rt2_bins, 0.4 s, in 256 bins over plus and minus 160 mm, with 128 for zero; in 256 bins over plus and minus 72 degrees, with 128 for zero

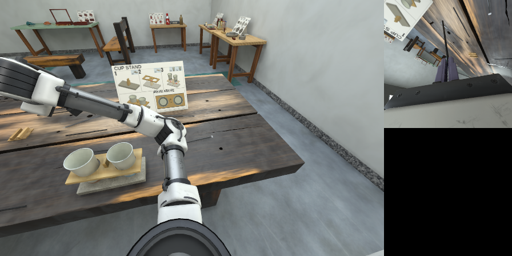R 738 332 303, 73 31 -61, -68 42 -60, 5. Base. Camera 251 -17 555, 71 -15 -69, -21 -98 0

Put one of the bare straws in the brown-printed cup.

0 46 103 153 160 150 109 255 128 128 128
